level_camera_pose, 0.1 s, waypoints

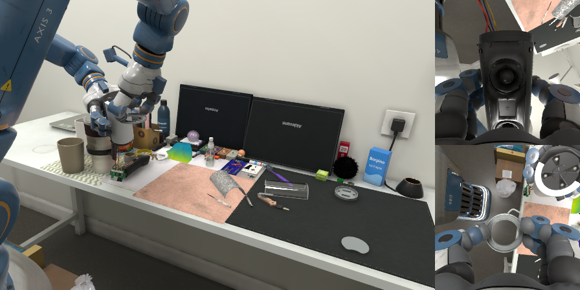R -174 182 654, -35 91 20, 33 -7 94, 41, tips 0 -35 108, 15 25 107, -14 33 110. L -236 242 772, 62 56 -55, 75 -22 62, 51, tips 0 38 115, 16 -37 117, -15 -36 117. Camera 473, 2 36 93, 100 -5 0
R456545414465591520533493594041t500500500i500500500m500500500 L441561443562556445575478562051t500500500i500500500m500500500

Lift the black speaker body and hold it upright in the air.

R443536423464591520533492594027t500507497m500490495 L433560441571542443566486573037t500473488i500525490m500525490
